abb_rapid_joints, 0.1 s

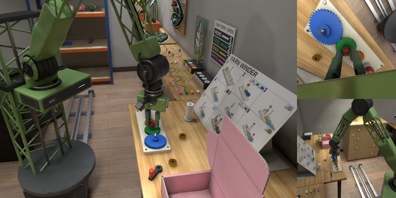R joints 3 36 117 -1 26 78, 752 -37 39, 0 0 -100, -99 -17 0, 26. Torso joints 585. Base. Camera 1128 -697 580, -45 75 -48, 86 51 0
MoveAbsJ [2.9,36.5,117.3,-0.5,25.9,77.8], vmax, fine, tool0;
g_MoveTo 26.0;
Set_torso [585.5];
Set_base [0.0,0.0,0.0];

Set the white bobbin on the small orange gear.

MoveAbsJ [2.9,35.9,117.2,-0.5,26.7,77.9], vmax, fine, tool0;
